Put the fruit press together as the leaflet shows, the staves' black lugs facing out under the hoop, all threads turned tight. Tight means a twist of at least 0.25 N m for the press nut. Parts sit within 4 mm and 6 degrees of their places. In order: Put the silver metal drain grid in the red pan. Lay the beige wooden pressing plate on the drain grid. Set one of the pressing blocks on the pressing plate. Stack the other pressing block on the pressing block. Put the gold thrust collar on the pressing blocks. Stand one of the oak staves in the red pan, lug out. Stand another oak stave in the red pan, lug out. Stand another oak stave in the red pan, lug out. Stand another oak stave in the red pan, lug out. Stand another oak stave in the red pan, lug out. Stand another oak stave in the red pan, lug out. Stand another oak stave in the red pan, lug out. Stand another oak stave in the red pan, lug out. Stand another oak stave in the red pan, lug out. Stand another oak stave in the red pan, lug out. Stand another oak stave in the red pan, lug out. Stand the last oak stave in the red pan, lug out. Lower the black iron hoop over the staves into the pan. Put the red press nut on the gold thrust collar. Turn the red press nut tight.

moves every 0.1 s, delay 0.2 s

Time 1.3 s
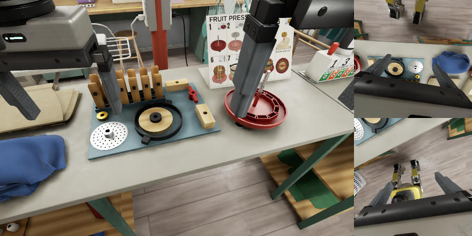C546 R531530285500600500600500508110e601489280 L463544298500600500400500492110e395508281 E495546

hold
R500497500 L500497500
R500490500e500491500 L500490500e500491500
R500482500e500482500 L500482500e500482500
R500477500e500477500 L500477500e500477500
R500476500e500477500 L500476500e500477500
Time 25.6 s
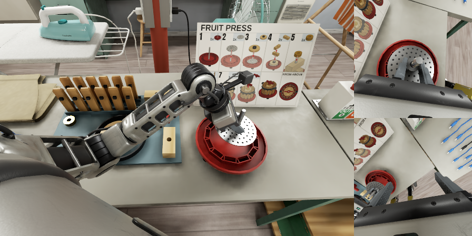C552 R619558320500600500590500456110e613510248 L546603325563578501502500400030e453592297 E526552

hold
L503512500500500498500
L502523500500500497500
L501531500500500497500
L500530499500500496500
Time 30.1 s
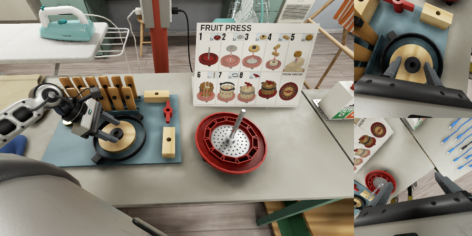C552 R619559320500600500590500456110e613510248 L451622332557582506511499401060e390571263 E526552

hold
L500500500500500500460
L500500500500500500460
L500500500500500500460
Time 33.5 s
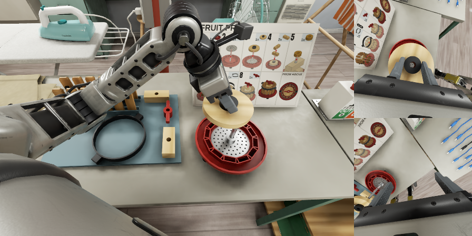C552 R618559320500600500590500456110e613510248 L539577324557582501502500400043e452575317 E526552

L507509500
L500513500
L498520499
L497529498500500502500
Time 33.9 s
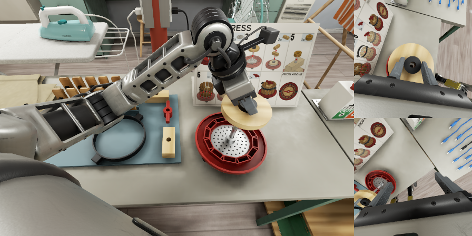C552 R619559320500600500590500456110e613510248 L547579325558581502502501400044e456576316 E526552

L497535498501500503490
L498541497500500504490
L498551497499500506490
L502502503500500500500
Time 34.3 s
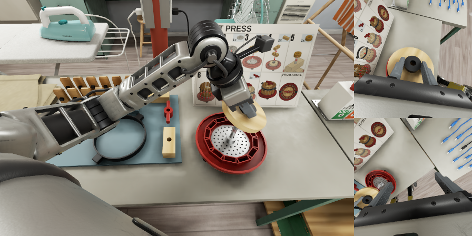C552 R619558320500600500590500456110e613510249 L547582326562578506503506400042e453579315 E526552

hold
hold
hold
hold
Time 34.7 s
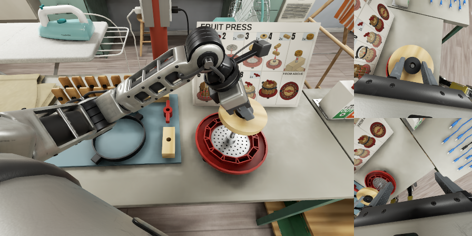C552 R619559320500600500590500456110e613510248 L546583325561579506502505400042e452578315 E526552

L502493502
L502487502
L502484502
L502486502
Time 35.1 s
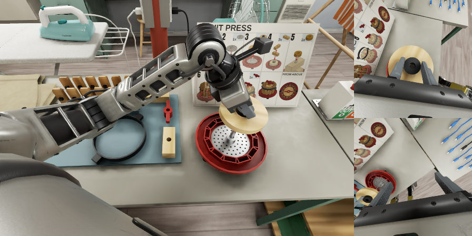C552 R619559320500600500590500456110e613510248 L547581325562579506502506400042e453577316 E526552

L501491502
L500496500
hold
hold
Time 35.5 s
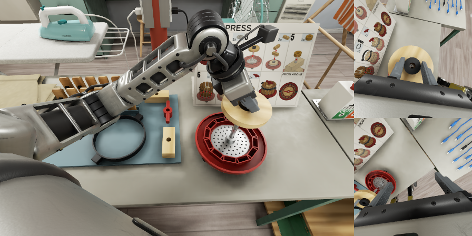C552 R618559320500600500590500456110e613510248 L547577325563578506503506400042e454576317 E526552

L500499500
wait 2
L500497500498500498500
L501495499496500497500
L500497499496500497500
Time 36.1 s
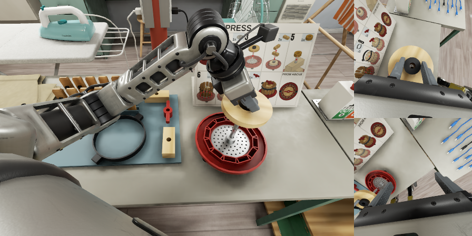C552 R619559320500600500590500456110e613510248 L547576325563577506503505400042e454576317 E526552

L501500500497500497500
L500501500
L500501500
hold
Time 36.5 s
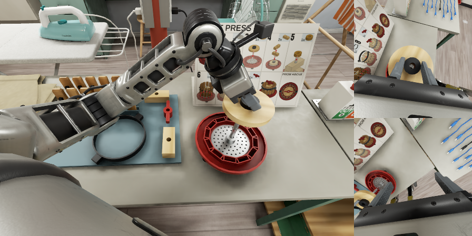C552 R619559320500600500590500456110e613510248 L547576325566575502503500400042e453577316 E526552

hold
L500499500499501500500
hold
L500499500500500500500
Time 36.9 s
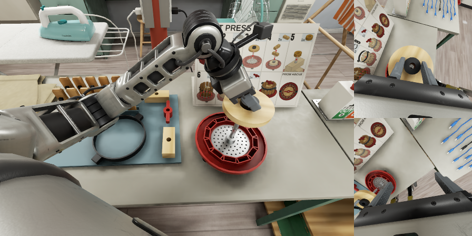C552 R619559320500600500590500456110e613510248 L547576325566575501502500400042e453577316 E526552

hold
L499500499
L497500499
L495500499
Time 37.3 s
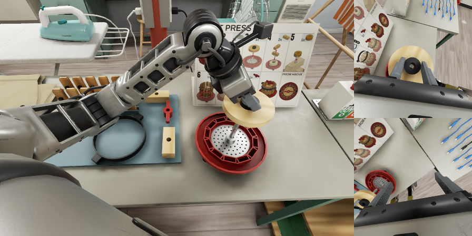C552 R619559320500600500590500456110e613510248 L547576325566575501502500400042e453577316 E526552

L496501500
L498502500
L499503500
L500504500
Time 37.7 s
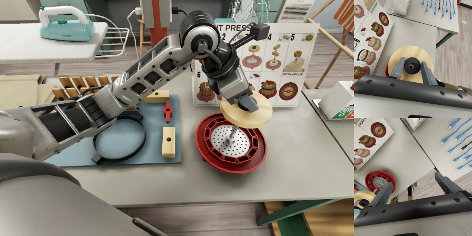C552 R619559320500600500590500456110e613510248 L546577325566575501502500400042e451577315 E526552

L500504500
L500504500
L500504500
L500504500
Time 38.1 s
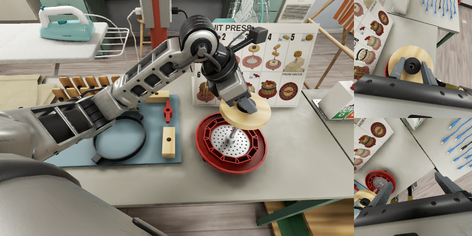C552 R618559320500600500590500456110e613510248 L546579325566575501502500400042e451578315 E526552

L500504500
L500504500
L500503499
hold
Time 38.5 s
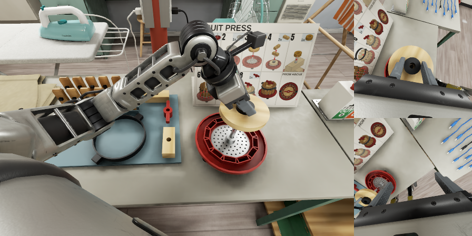C552 R619559320500600500590500456110e613510248 L546581325566575501502500400042e450579314 E526552

hold
L499499500
hold
L500504500
L500512499501500500500e497507492
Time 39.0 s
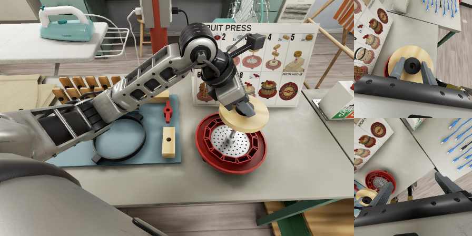C552 R619559320500600500590500456110e613510248 L546581325566575501502500400042e450579314 E526552

L500518499502500500500
L500520498503500500500
L500521499
L500520499501500500500
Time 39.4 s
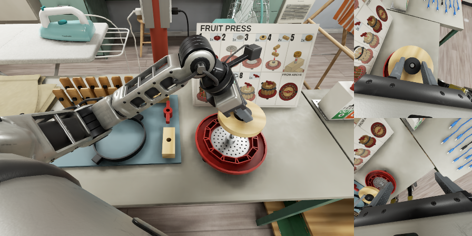C552 R618559320500600500590500456110e613510248 L546588325566575503502502400042e448582310 E526552

L500519498
L500517498
R500500500 L500514498500500500500
L500511498
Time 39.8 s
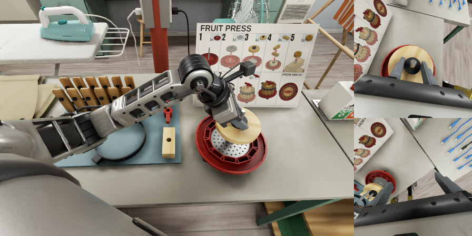C552 R619559320500600500590500456110e613510248 L546597325566575505503504400042e445585307 E526552

L500507498
L500503498
hold
hold
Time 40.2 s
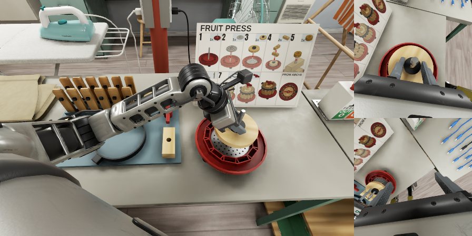C552 R619559320500600500590500456110e613510248 L546600325566575505503504400042e444586306 E526552

L500513500498501500500
L500524501496501500500
L500524502
L501516502499500500514
L500509501499499500500
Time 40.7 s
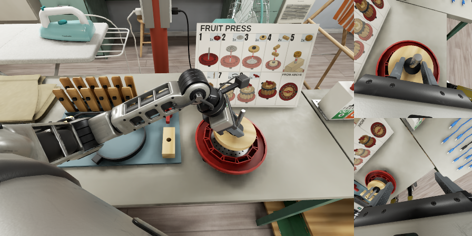C552 R618559320500600500590500456110e613510248 L546607325566575502502501400042e443587304 E526552

hold
L499500500500500500500
L499498500
L496489501500497501500
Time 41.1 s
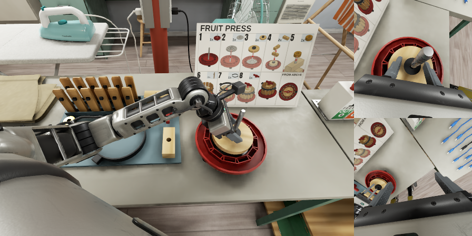C552 R618559320500600500590500456110e613510248 L546610325566575501503500400056e443588304 E526552

L491482502500492504500
L480487502499483508500
L470498503497474512500e498505493
L463504503495469514500
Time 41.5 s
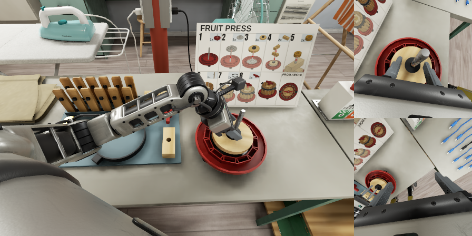C552 R618559320500600500590500456110e613510248 L543605326563577507511500401056e442587305 E526552

L462505503493467514500
L462505502492467513500e498496505
L462505500490467512500e493488515
L461504500489468511500e490483519
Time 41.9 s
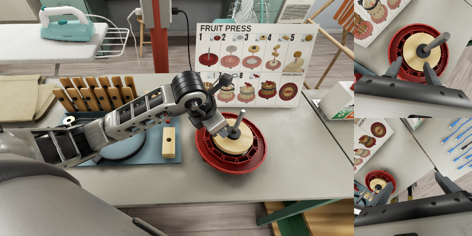C552 R618559320500600500590500456110e613510248 L528606327540589523554498416056e442588303 E526552

L461504499488468510497e488482518
L462504498486468509500e486482516
L464505497485468507500e482481513
L465508497485468505500e477481510
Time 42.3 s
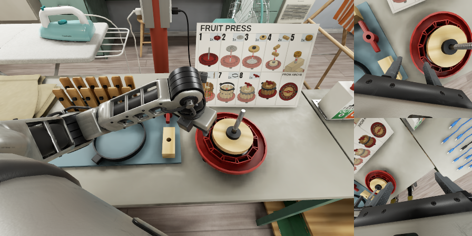C552 R618559320500600500590500456110e613510248 L511608327514597521587499450053e436581310 E526552

L468511497486470503500e473481507
L478517497490479502500e477486503
L488521498494488501500e485491500
L495515499497494500500e492496499
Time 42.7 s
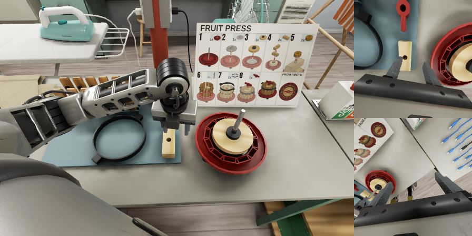C552 R618559320500600500590500456110e613510248 L497612326502600503600499493053e426573313 E526552

L498506500
hold
hold
hold
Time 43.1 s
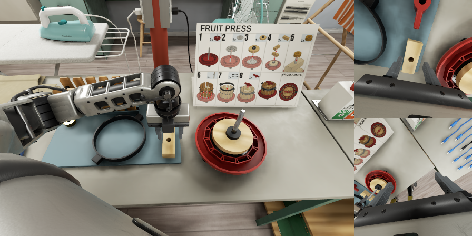C552 R618559320500600500590500456110e613510248 L495617325501600500600499501053e424572313 E526552

L498506499500501501500
L496512499
L496515499
L498513500
L500509500
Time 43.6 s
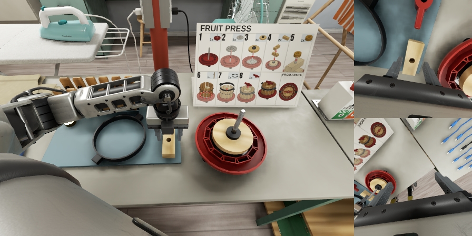C552 R618559320500600500590500456110e613510248 L494620325500600500600500500053e423573312 E526552

L500505500
hold
L500501500
L501500500501500500460
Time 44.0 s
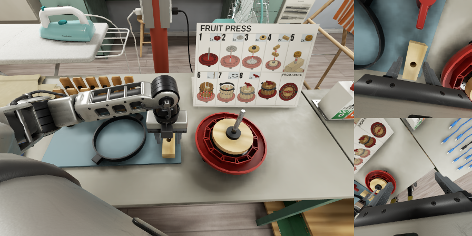C552 R618559320500600500590500456110e613510248 L494624325500600500600500500053e423574311 E526552

L501500500501500500460
L500500500500500500461
hold
L500497500
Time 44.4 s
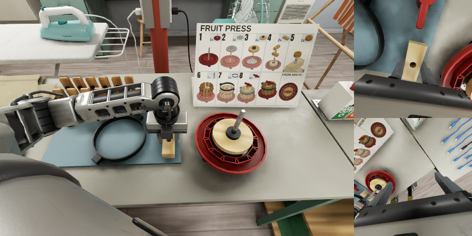C552 R618559320500600500590500456110e613510248 L494624325500600500600500500040e423574311 E526552

L500487500
L502474500
L509463500500499500500
L517456500500497500500e519484521
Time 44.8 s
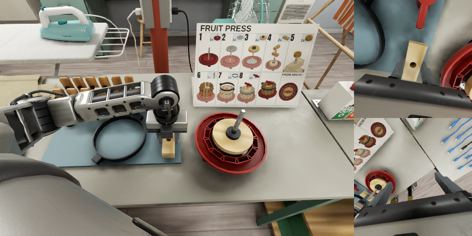C552 R618559320500600500590500456110e613510248 L494620325500600500600500500040e423572312 E526552

L527457500500495500500e527475529
L534462500499494500500e534470530
L539466500499494500500e539468527
L541467501500493500500e542466523
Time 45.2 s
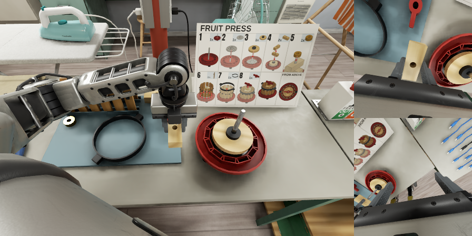C552 R618559320500600500590500456110e613510248 L503603325501600500600499505040e434563323 E526552

L542468500500493500500e541461520
L542468500500493499500e541459515
L542468501500493499500e539458510
L542468500500493499500e539459505
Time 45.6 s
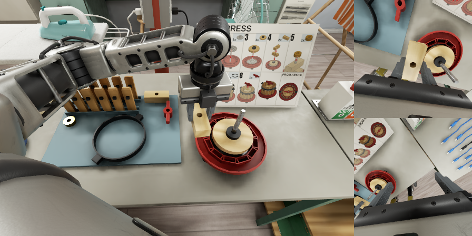C552 R618559320500600500590500456110e613510248 L520589325500600500599500515040e452547332 E526552

L542470500500493500500e541466499
L540475501500493500500e538475495
L529493501e528492494
L516510500501498499500e514505496
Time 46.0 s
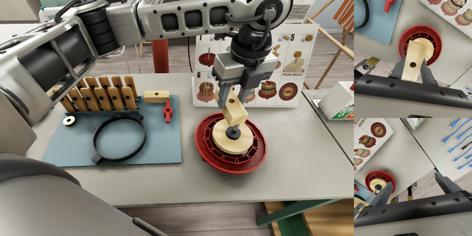C552 R618560320500600500590500456110e613510248 L538576325500600500597500525040e469533332 E526552

L506512500
hold
hold
L500500500
